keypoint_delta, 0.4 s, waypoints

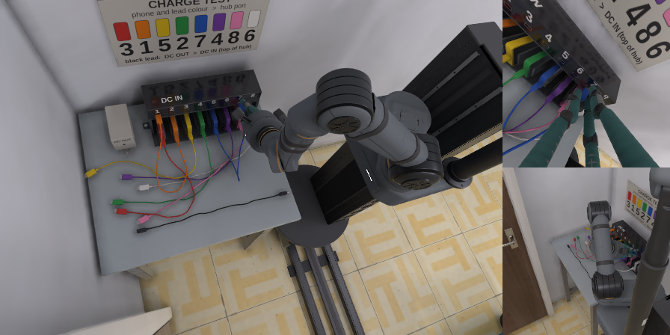R 119 823 546, -24 57 79, -17 -82 54, 19. Base. Camera 960, 16 91 39, 99 -17 0

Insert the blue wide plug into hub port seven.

R497500509497484511503515490 B500500500
